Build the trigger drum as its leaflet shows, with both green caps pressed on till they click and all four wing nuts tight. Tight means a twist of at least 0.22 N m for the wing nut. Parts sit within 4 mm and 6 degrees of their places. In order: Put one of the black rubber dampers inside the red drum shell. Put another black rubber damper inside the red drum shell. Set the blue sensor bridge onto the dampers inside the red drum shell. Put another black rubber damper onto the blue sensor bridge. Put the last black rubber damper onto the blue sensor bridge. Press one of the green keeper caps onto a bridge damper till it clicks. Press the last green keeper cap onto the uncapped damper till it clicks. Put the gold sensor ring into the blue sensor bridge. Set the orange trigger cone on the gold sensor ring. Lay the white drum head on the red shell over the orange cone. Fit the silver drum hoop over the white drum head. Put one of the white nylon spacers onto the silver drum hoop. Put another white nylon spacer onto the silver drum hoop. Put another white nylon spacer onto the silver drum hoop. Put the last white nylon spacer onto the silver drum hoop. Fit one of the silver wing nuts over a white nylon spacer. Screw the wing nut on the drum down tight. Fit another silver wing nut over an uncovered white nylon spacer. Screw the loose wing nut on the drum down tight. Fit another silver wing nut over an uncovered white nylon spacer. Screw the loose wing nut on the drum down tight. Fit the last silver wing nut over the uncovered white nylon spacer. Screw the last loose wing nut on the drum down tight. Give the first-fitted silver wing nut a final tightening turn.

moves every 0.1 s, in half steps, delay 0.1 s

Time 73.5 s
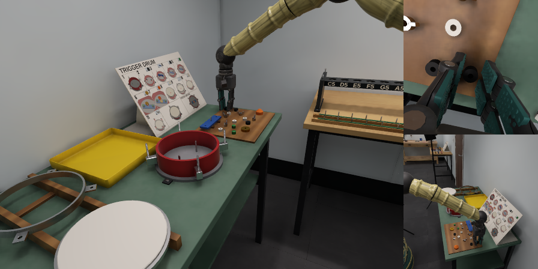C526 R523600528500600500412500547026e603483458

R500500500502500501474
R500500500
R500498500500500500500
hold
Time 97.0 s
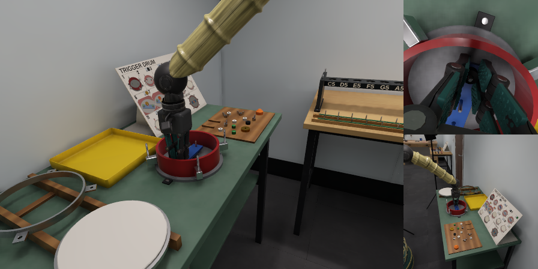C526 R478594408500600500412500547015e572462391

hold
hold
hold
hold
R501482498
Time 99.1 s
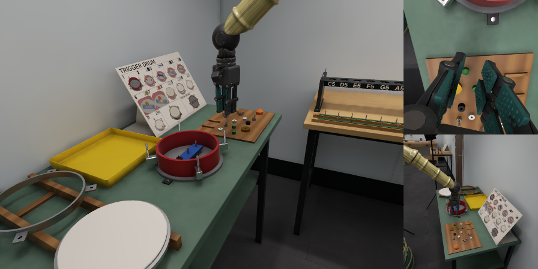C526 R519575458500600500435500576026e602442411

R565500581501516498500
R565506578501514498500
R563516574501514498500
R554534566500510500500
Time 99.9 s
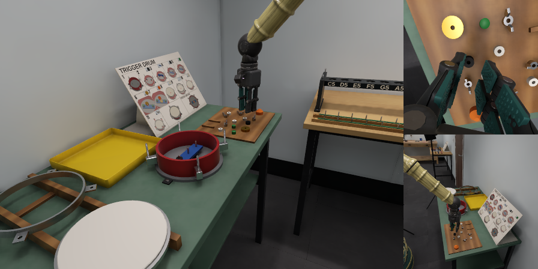C526 R541587484500600499447500585026e611445428

R500516497
hold
R500502500
hold
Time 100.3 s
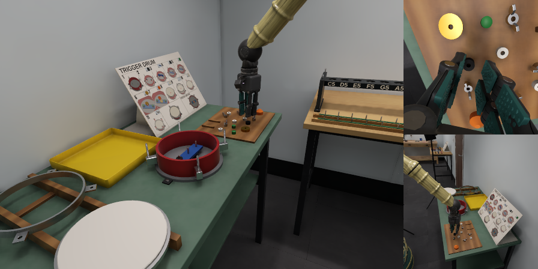C526 R542590484500600500447500585026e609448430

hold
R500512497
R501526496
R501536496
R501538496
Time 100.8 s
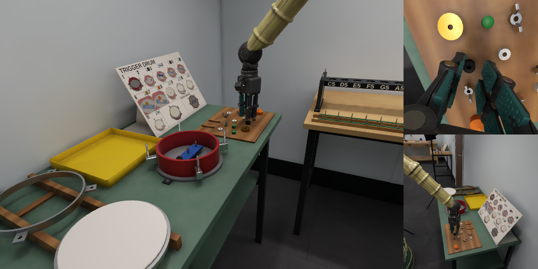C526 R542593484500600500447500585026e608449430

R501530496
R500520497
R500508500
hold
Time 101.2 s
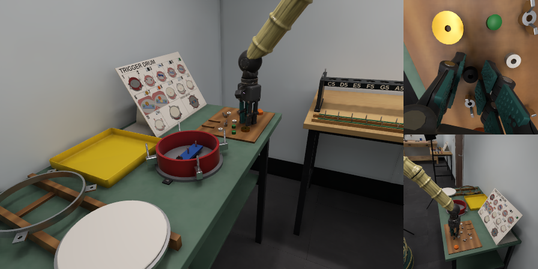C526 R542600483500600500447500585026e606452432

R500500500500500500474
hold
hold
hold
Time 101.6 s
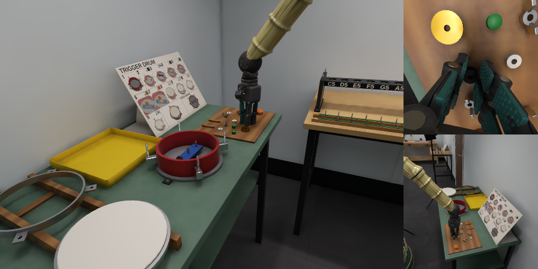C526 R542600484500600500447500585016e606452433

hold
hold
R498480499
R500458497
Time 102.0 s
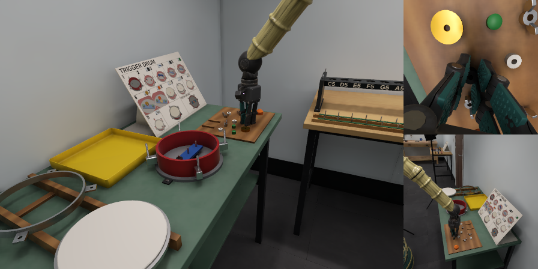C526 R542600484500600500447500585014e606452433

R501430498e522464472
R497412495501498498500
R479410479
R462426459500496500500
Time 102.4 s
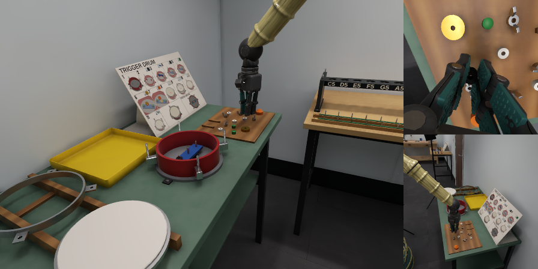C526 R542586483500600500447500585014e610445427

R443454440
R431476430498496499500
R425492424
R425498424500498500500
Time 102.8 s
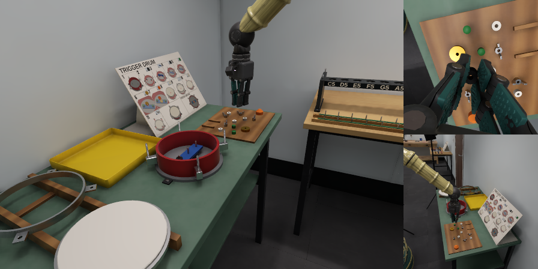C526 R530575471500600500444500583014e608441417

R428500424499496502500
R428500424499496502500e456512456
R428502424
R427500423500498500500
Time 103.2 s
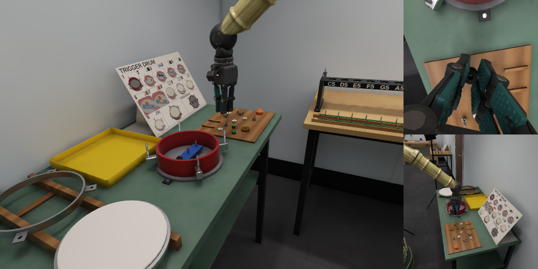C526 R514575455500600500443500582014e598444408

R427502423500496500500
R428506427
R435522435499498502500
R445538441
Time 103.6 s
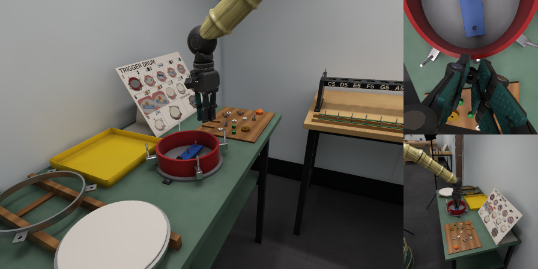C526 R498575439501600500441500581014e588448398

R466546465
R486544485
R497532497
R502518501
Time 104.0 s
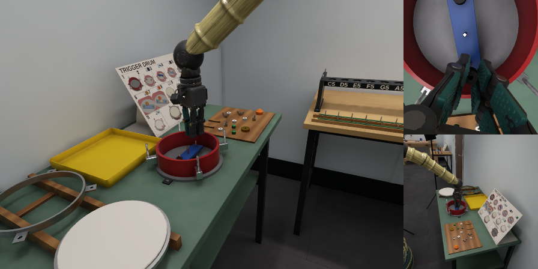C526 R489584430501600500440501580014e580454395

hold
hold
hold
R500500500
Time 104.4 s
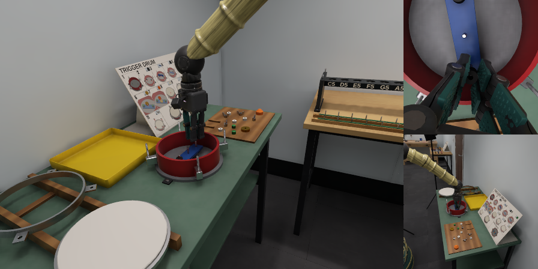C526 R490587431500600500440500580014e579455396

hold
R500500500
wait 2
R501506498
R503512500
R501520498e491508492
R501520498e490510494
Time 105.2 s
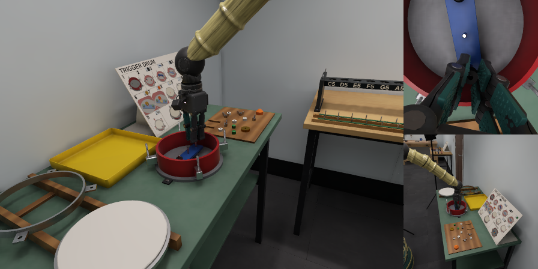C526 R490588431500600500440500580014e579456396

R501514498e494506498
R500506500e497502500
hold
hold
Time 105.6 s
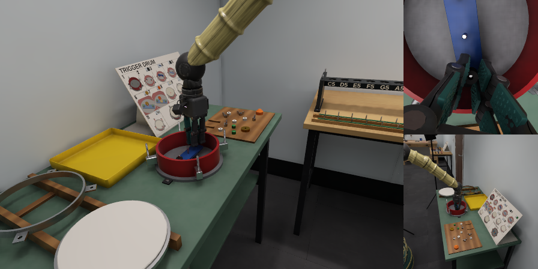C526 R490591430500600499441501580014e577457396

hold
hold
R500508500
R500516500
R500518500
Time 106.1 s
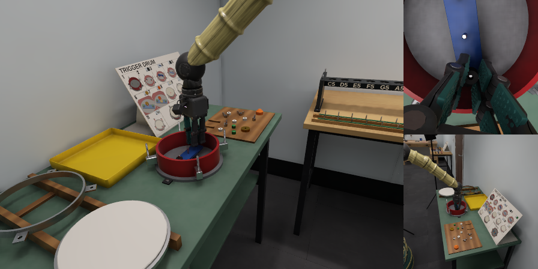C526 R490592430500600500440500580015e577458396

R500512500502500501511
R500506500
hold
hold
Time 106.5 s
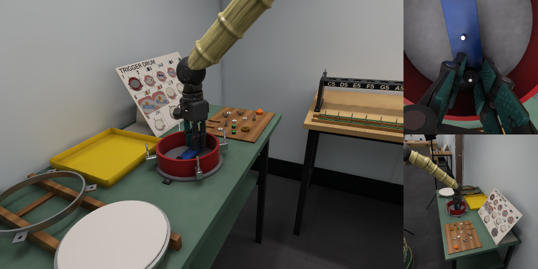C526 R490594431500600500440499580026e576459396

hold
hold
R501482498
R503458500
R508428507
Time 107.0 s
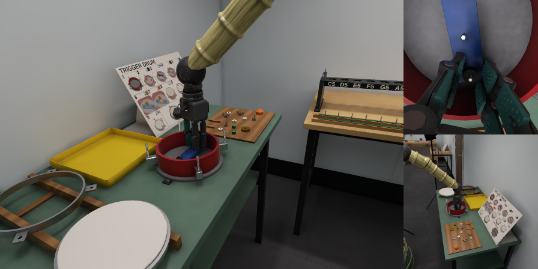C526 R490593431500600500441500580026e577458396

R518416516500500500496
R542430540
R565456562
R577480573
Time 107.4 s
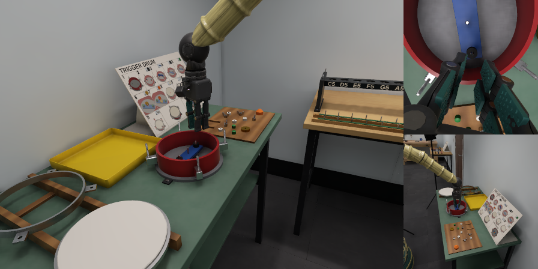C526 R495578435499600501441499580023e586449396

R579494577
R580502575e543484542
R579510574
R570528566
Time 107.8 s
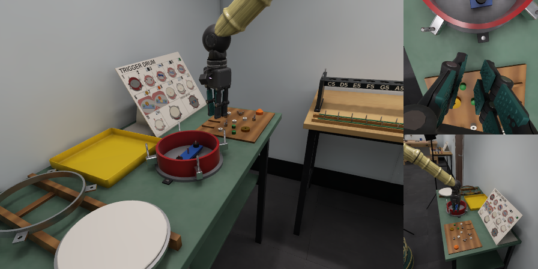C526 R512575451499600500441500580022e597443406

R556546554
R533558532
R514554512
R502536501
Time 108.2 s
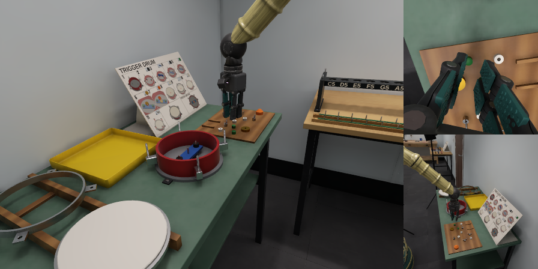C526 R524584463499600500441500580022e601445416

R500518500
R500506500
hold
hold
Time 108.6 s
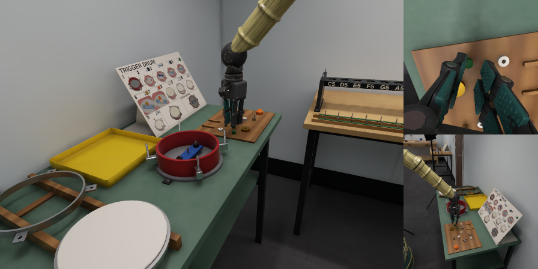C526 R525590463500600500441500580022e599448418

hold
hold
R501512496
R501526493
R500536494
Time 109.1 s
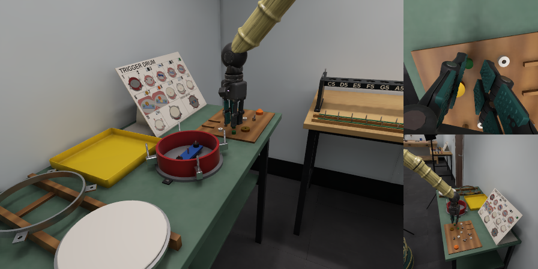C526 R525591463499600500441500580022e599448418

R500538497
R501530498
R501520498
R500510500
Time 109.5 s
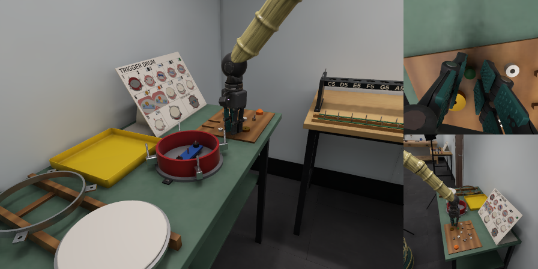C526 R525598462500600500440500580022e595452419

hold
hold
R500498500500500500478
hold
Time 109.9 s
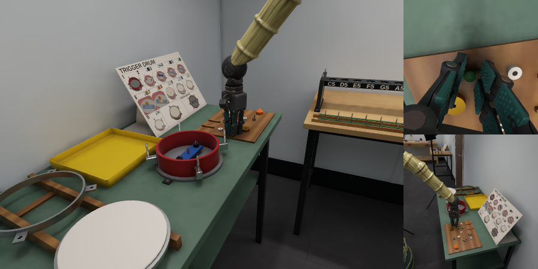C526 R525600462500600500440500580022e595452420

hold
R500500497
hold
hold
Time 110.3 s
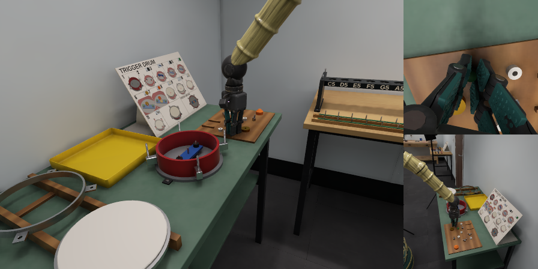C526 R525600462500600500440500580011e595452420

R500500500
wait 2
R500482500
R500460500
R501432498e524468476
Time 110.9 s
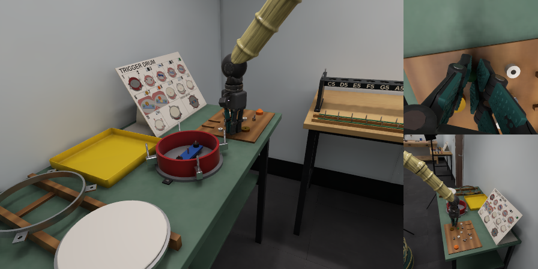C526 R525597462500600500440500580011e595452419

R498416493
R483414477
R466426460
R448452441
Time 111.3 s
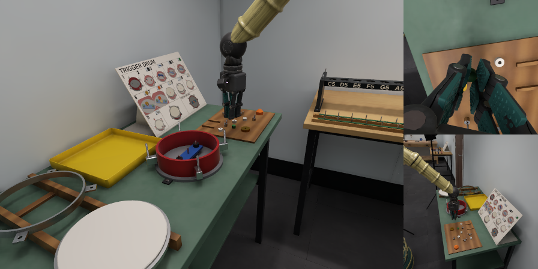C526 R522580459499600500440499580011e601444413

R437476429
R434492424
R434498424
R434500421e458514450
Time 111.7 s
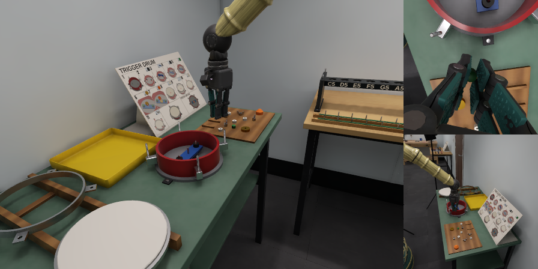C526 R509575444500600500441500580011e596443403

R434500421e457516449
R434500421
R434500424500500500500
R434502424
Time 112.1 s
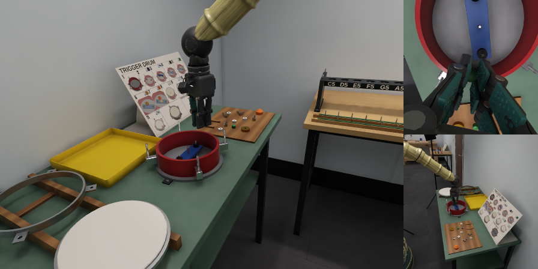C526 R494575427500600500441500580011e587446392

R435510425
R441524430
R452540445
R471546467
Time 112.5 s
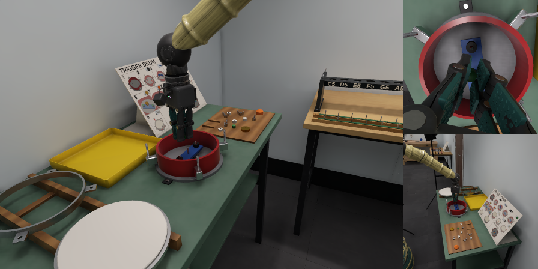C526 R480579411501600501440500580011e578453383

R488542487
R500528497e489514498
R503516500e494508498
Re498502499
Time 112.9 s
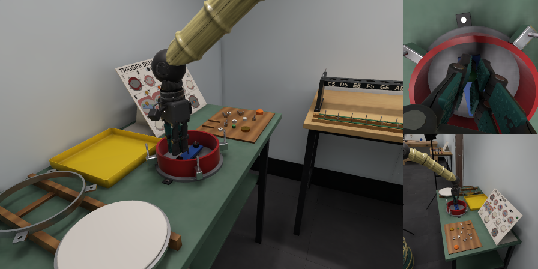C526 R478586409500600500440500580011e573458381

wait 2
R500500500
hold
R500504500
R501510498
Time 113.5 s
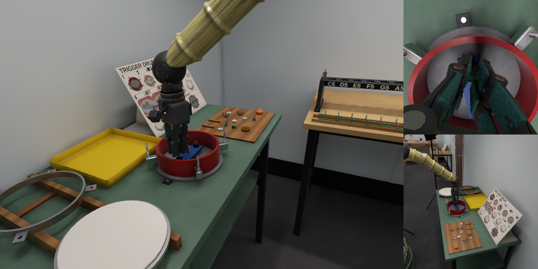C526 R478587408500600500440500580011e572459381

R501518498
R500522500
R500522500
R500518500
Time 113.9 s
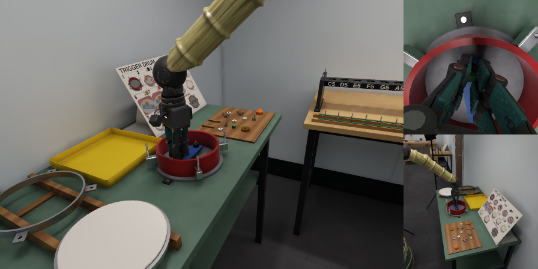C526 R478590408500600500440500580011e571460381

R500516500
hold
hold
R500510500
R500504500
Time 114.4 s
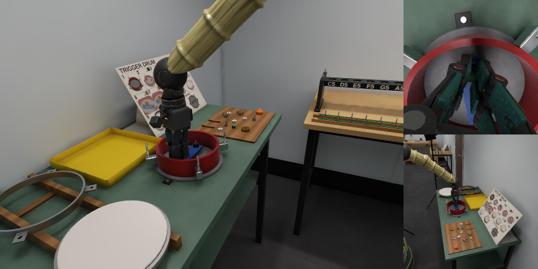C526 R478591408500600500440500580011e571461382

R500500500
R500496500
R500494500
hold
hold
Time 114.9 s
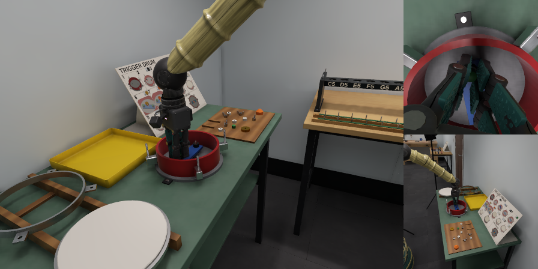C526 R478591408500600500440500580011e571461382

R500494500500500500511
hold
hold
hold
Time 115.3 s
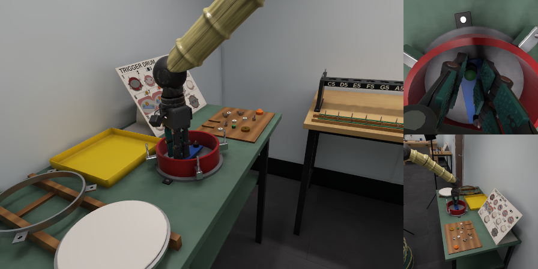C526 R478590408500600500440500580022e571460382

R500502500
hold
hold
R500480500
R503460503500498500500
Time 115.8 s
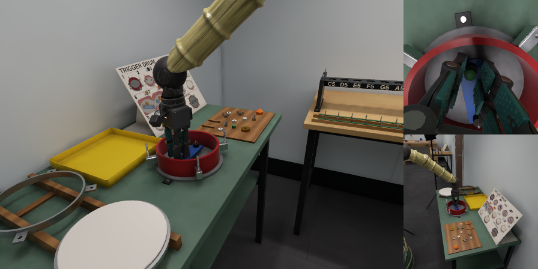C526 R478590408500600500440500580022e571460382

R514438517500494500500
R528430538500492500500
R542446561500490500500e543460532
R555472577500488500500e541470547
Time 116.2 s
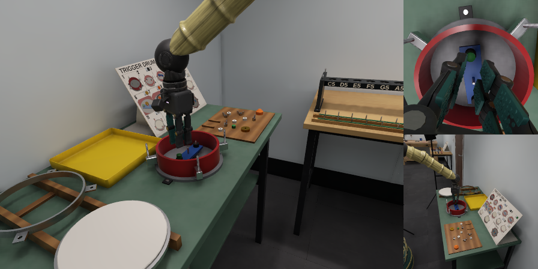C526 R481578413500600500437499578022e578454384

R558490585500488500500e541478557
R560498589498488499500e538482560
R561498588500490500500e537484558
R560500587501490498500
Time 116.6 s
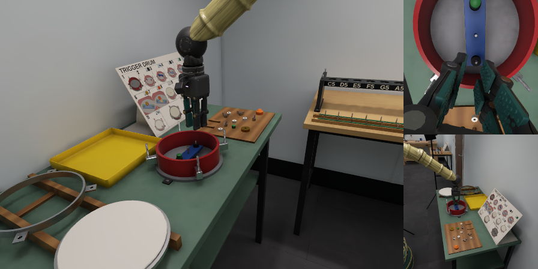C526 R493575431500600500431500572022e587448396

R560500587501488498500
R560500587500488500500
R560498587500488500500
R561498585501490498500
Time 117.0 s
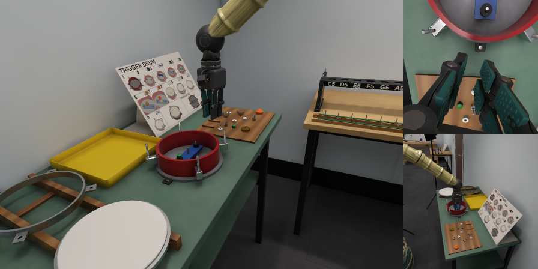C526 R507575449499600500425500566022e596446409

R558504585501490498500
R557514584501490498500
R549534572500492500500e520514547
R538550554500494500500e506522539
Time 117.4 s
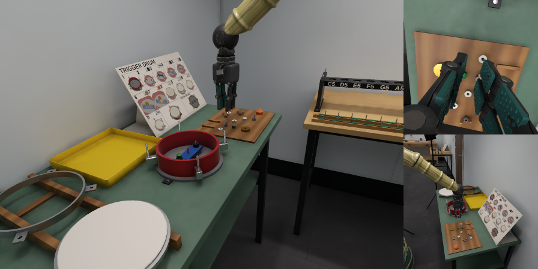C526 R520576468500600500420500560022e605446423

R522554530
R508548512
R502532501
R500518497
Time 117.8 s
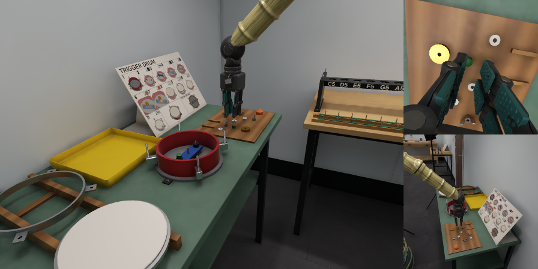C526 R525587476500600499418500557022e605451430

hold
hold
R500500500
R500500500
R500502500
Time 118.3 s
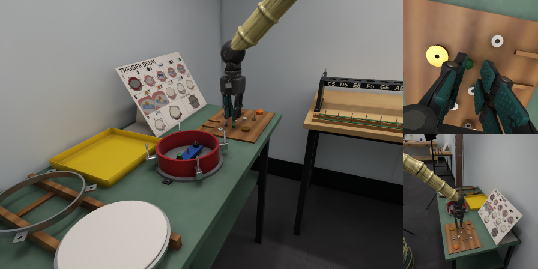C526 R526590476500600500418500558022e604452430

R503512497
R504524495
R504536498
R503540500
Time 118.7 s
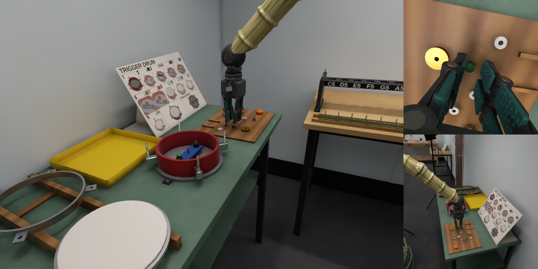C526 R526593476500600500418500558022e603453431

R501532498
R500518497
R500508497
hold
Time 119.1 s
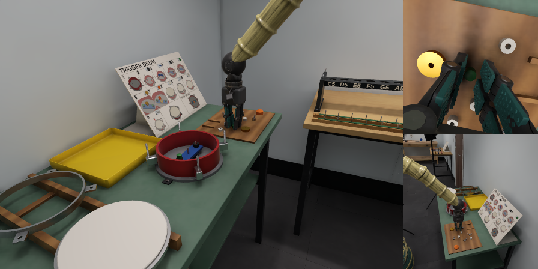C526 R526599476500600500418500558022e601456432

hold
R500498500500500500478
hold
hold
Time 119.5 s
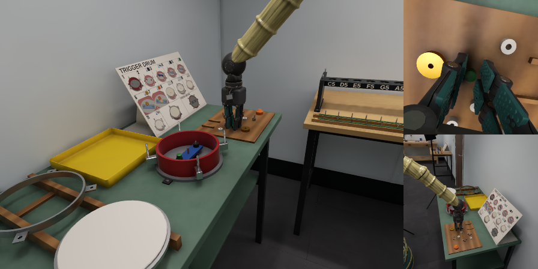C526 R526600476500600500418500558014e601456432

hold
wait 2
R500482500
R500462500
R501434498
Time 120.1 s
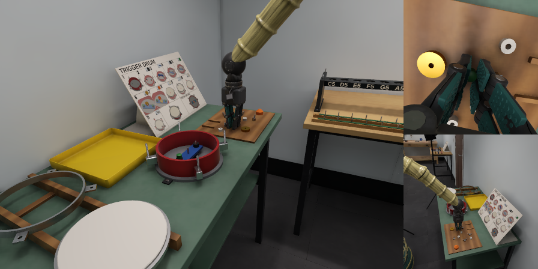C526 R526598476500600500418500558011e601456432

R497416495
R486414480
R470424461
R453448441e482478447
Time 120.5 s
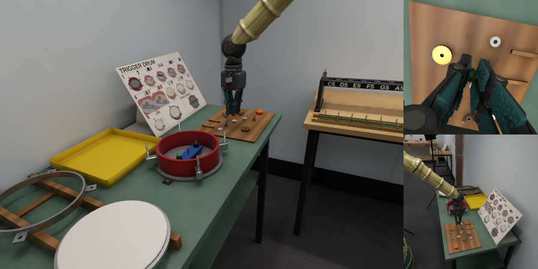C526 R525582474500600500418500558011e607448428

R443474426
R438492422
R438498422
R438500422
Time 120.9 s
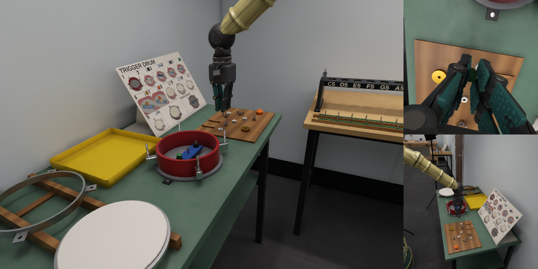C526 R513575459500600500418500558011e601445417

R438500419
R436502421
R439510423
R446526431
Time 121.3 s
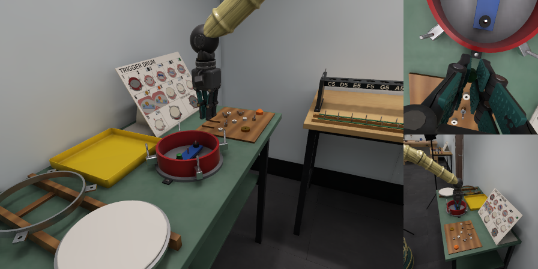C526 R499575443500600500418500558011e592448407

R455540445
R475544468e466526481
R489540488
R500528497
